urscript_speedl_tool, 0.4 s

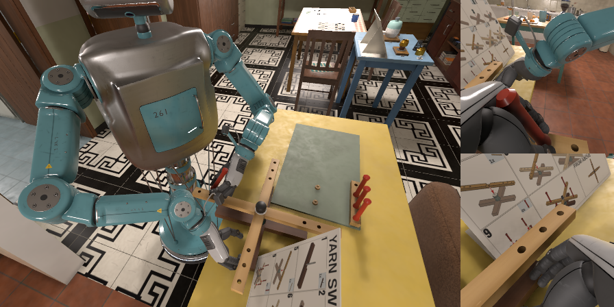R 4 637 279, 65 69 32, 8 35 -93, 39, tips 15 20 124, 21 74 126, 4 74 125. L -75 569 440, -71 70 -2, -11 -8 99, 15, tips 15 -30 124, 21 -60 126, 4 -60 126. Base. Camera 678, -3 69 72, 100 4 0

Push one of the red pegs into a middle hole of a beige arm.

speedl(in_tool([0.000, 0.000, 0.000, 0.00, 0.00, 0.00]), a=5) # right
rq_move(140) # right
set_thumb([0.000, 0.000, 0.000]) # right
set_index([0.000, 0.000, 0.000]) # right
set_middle([0.000, 0.000, 0.000]) # right
speedl(in_tool([0.000, 0.000, 0.000, 0.00, 0.00, 0.00]), a=5) # left
rq_move(255) # left
set_thumb([0.000, -0.025, -0.007]) # left
set_index([-0.003, 0.018, -0.004]) # left
set_middle([0.000, 0.007, -0.002]) # left
set_base([0.000, 0.000, 0.000])
